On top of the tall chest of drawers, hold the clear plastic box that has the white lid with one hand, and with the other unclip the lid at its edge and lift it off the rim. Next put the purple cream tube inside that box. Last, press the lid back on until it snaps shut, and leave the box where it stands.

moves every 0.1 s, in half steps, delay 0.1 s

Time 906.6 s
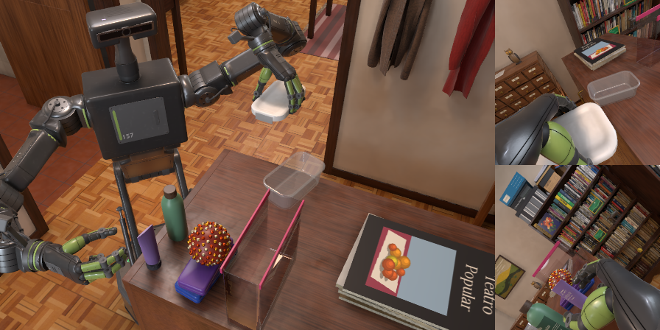C543 R433673376585493552552500415047t515516625i523578626m506578625r490540567l479539560e346701434 L517662482490597477414503552094t515510624i521401625m504401625r487401621l472394601e531656564

R504498480501496497500
Lt500461503i499523501r501507501
hold
hold
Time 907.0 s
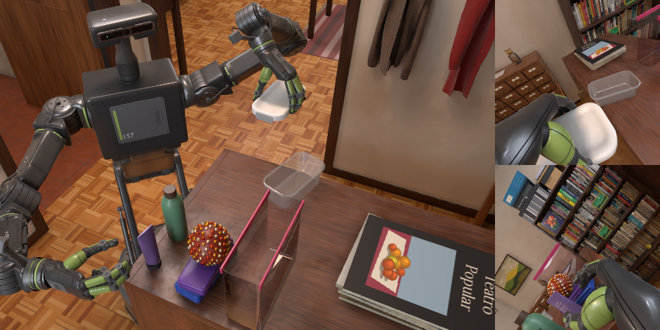C543 R435673373583491555555500417047t515516625i523578626m506578625r490540567l479539560e351699434 L517662483490597477415503552094t515510624i521401625m504401625r488401621l472394601e532656564

hold
hold
R501500502 L500498500
hold
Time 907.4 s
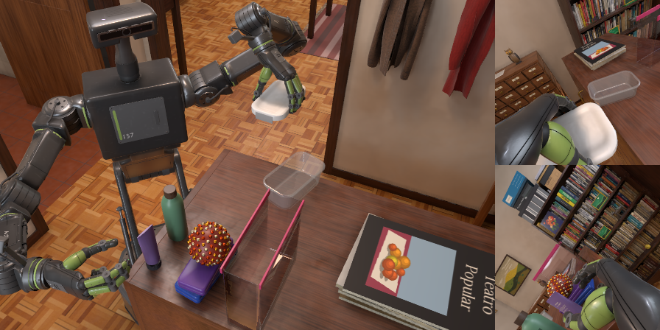C543 R435674372583491555555500416047t515516625i523578626m506578625r490540567l479539560e351699434 L517662483490597477414503552094t515510624i521401625m504401625r488401621l472394601e531656564

hold
R499498503
R516500510505498494500
R533500519507494489500t500501500i500499500
R539498525506494492500t500507499i500497499m500497499r500500499l500500499
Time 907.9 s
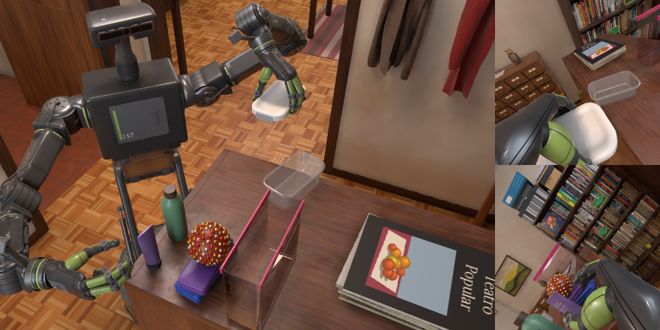C543 R438674374582488556556500417047t515516625i523578626m506578625r490540567l479539560e353701434 L517662483490597477414503552094t515510624i521401625m504401625r488401621l472394601e532656564

R538496528503498495500t500503500i500497500m500497500l501500500
R532494528t500508499i500496500m500496500l500500499
R524492522t500499500i500501500m500501500l501500500
R512496513t500498500i501500500m500500501
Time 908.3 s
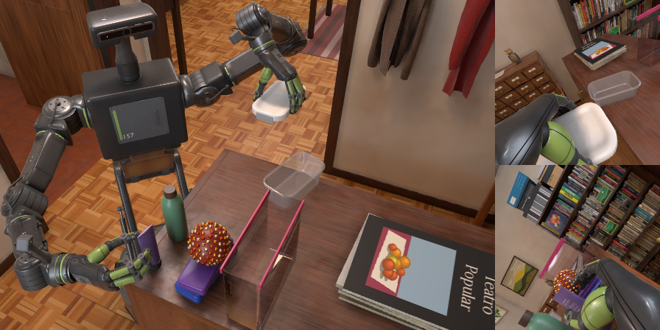C543 R446673379581484557558500418037t515522624i523574625m506574625r490540566l479539559e355704434 L517662483490597477415503552094t515510624i521401625m504401625r488401621l472394601e532656564

R502498506i500501500
Rm500499500
Rt500504500i500495500m500494499
hold
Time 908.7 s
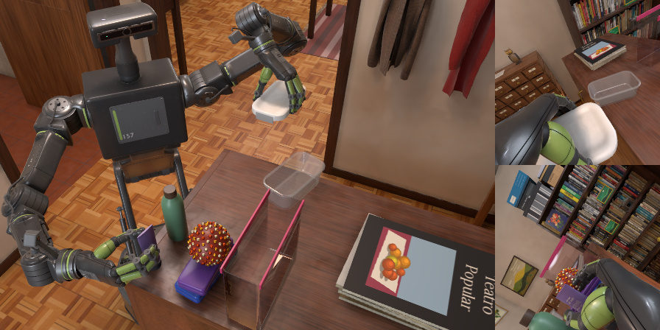C543 R447673380581484557557500418039t515520624i524574625m506574625r490540566l479539559e355704434 L517662483490597477414503552094t515510624i521401625m504401625r488401621l472394601e532656564

Rt500504500i500495500m500495500
Rt500504500i500495500m500496500
Ri500495500m500496500
Rt500503500i500495500m500496500
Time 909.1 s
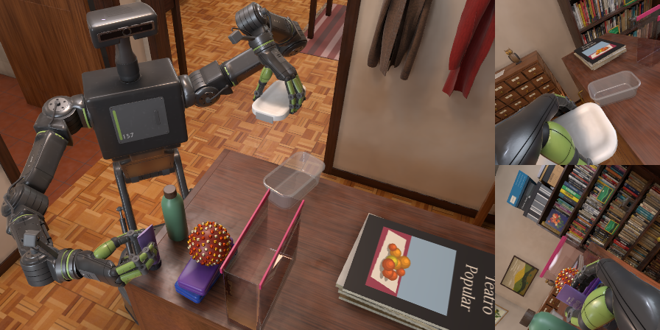C543 R447673380581484557557500418028t515525624i524567625m506567625r490540566l479539559e354704434 L517662483490597477414503552094t515510624i521401625m504401625r488401621l472394601e532656564

Rt500504500i500495500m500496500
Ri500495500m500496500
Rt500504500i500495500m500496500
Rt500504500i500495500m500496500
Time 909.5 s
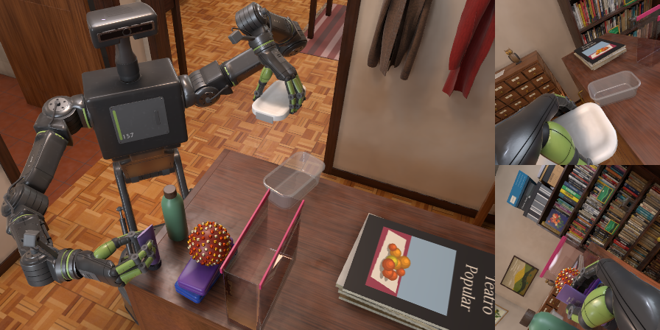C543 R447673380581484557557500418018t515529624i524561625m506562625r490540566l479539559e354704434 L517662483490597477414503552094t515510624i521401625m504401625r488401621l472394601e532656564

Rt500504500i500495500m500496500
Rt500499500i500499500m500496500
Rm500495500 Lt499462503i500523501m500515500
Rt500502499i499498499m499500500
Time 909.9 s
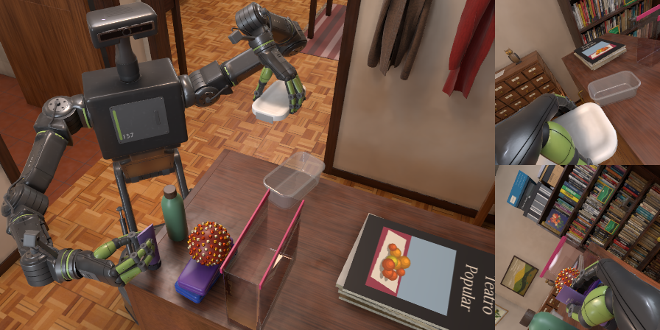C543 R447673380581484557557500418016t515528625i524559626m506558625r490540566l479539559e354704434 L517662483490597477414503552094t515510624i521401625m504401625r488401621l472394601e532656564

Rt501511497i499494498m500498498
Rt501520495i498490497m500495497r500500497l500500498
Rt502523493i498488496m500491496l500500497
Rr500500497
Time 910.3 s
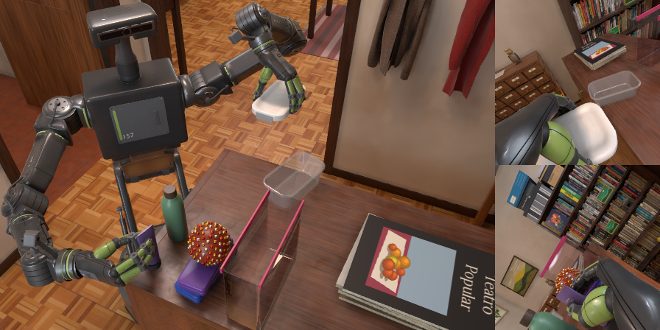C543 R447673380581484557557500418011t515531624i524558626m507558625r490540564l479539558e354704434 L517662483490597477414503552094t515510624i521402625m504401625r488401621l472394601e532656564

Ri498488496m499491496r500500497l501500497
Rr500500497
R498494501r500500497l501501498
R498482501r500500497l500500498
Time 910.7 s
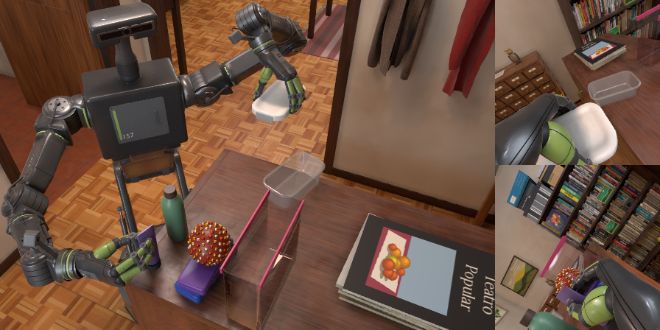C543 R447673380581484557557500418011t515531624i524557626m506557625r491540560l480539555e355704434 L517662483490597477414503552094t515510624i521402625m504401625r488401621l472394601e532656564

R497468503
R497462503r500501498l500501498
R497466503
R497480503
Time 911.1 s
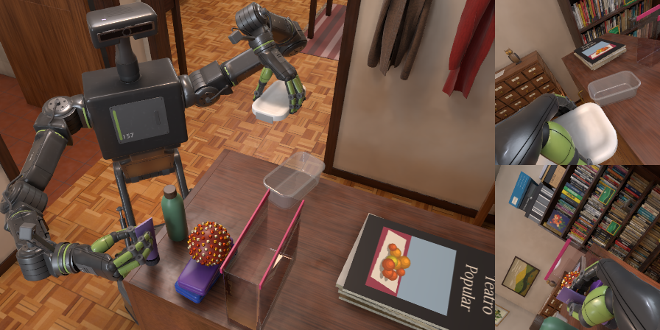C543 R447666380581484557558500418011t515531624i524557626m506557625r491541558l479540552e355700433 L517662483490597477414503552094t515510624i521402625m504401625r488401621l472394601e532656564

R496492501t503522492r499501499l500501499
hold
hold
Rr500501499l500501499
hold
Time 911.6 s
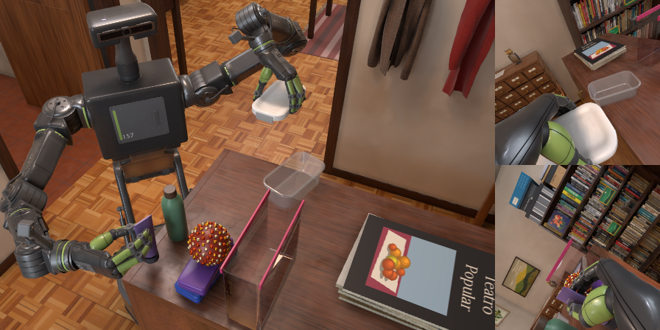C543 R447665380581484557558500418011t515531624i524557626m506558625r490542556l478542551e355700433 L517662483490597477414503552094t515510624i521402625m504401625r488401621l472394601e532656564

hold
R495496504
hold
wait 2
R503476510492504502500
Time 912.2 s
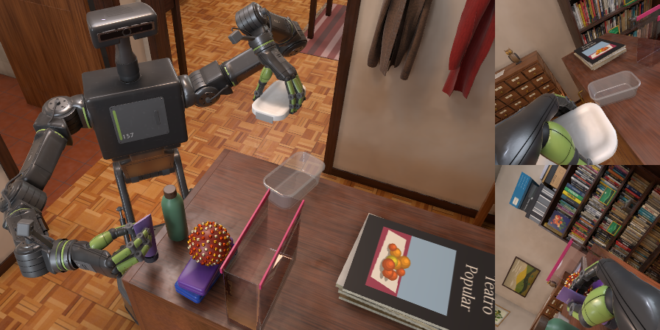C543 R447665380581484557557500418011t515531624i524557626m506558625r490542556l478542551e355700433 L517662483490597477414503552094t515510624i521402625m504401625r488401621l472394601e532656564

R511450515485510505500
R517428522479514507500
R522418524475516508500
R528412529471518509500
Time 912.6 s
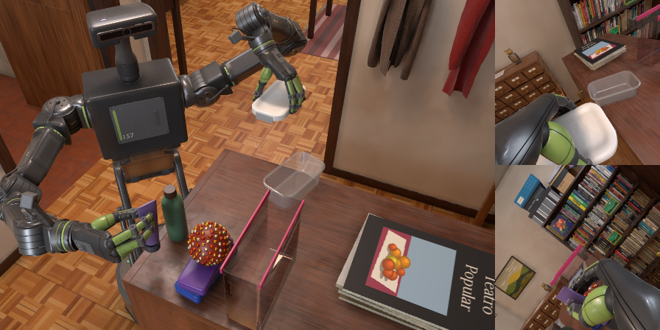C543 R451652383586496550550490414011t515531624i524557626m506558625r490542556l478542551e354691433 L517662483490597477414503552094t515510624i521402625m504401625r488401621l472394601e532656564

R534418535472516511500
R543428543473512515500
R553440550472510517500e520422510
R564458558474506518500
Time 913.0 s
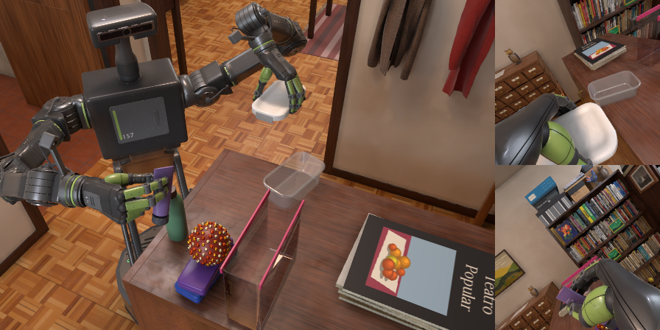C543 R462637392590516540543476413011t515531624i524557626m506558625r490542556l478542551e356675434 L517662483490597477414503552094t515510624i521402625m504401625r488401621l472394601e532656564

R570476564477502522500
R575494565481502521500
R573508561484502517500
R571522560488502514500 L496498501
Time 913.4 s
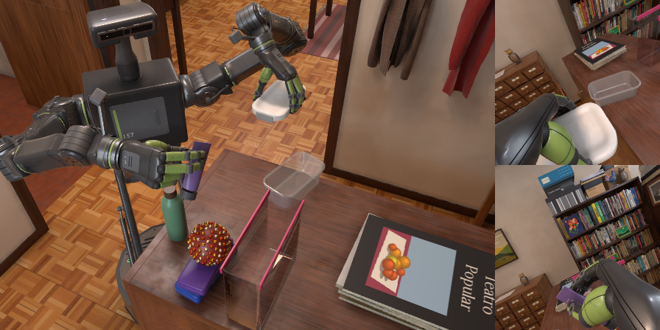C543 R479636406587535536546470417011t515531624i524557626m506558625r490542556l478542551e364664438 L517662483490597477414503552094t515510624i521402625m504401625r488401621l472394601e531656564

R571528560488504514500
R570530558490504514500
R573530559490502514500t504521493i498488495m499492497r500501499
R572530557490502514500e558466530 Lt499463503r500506501
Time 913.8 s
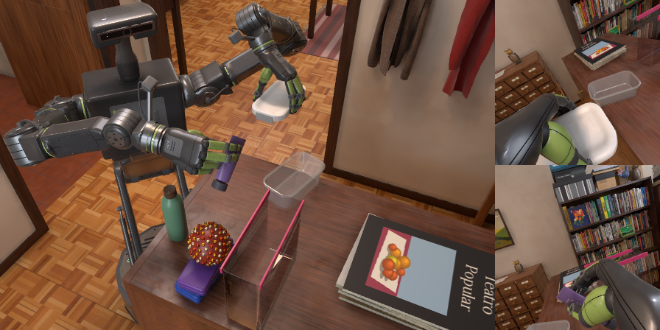C543 R496644418583547531548468418011t515531624i524557626m506558625r490542556l478542551e374657442 L517662483490597477414503552094t515510624i521402625m504401625r488401621l472394601e531656564

R572530557490502514500
R570530558489502512500
R570530558489504512500
R570528556488504514500
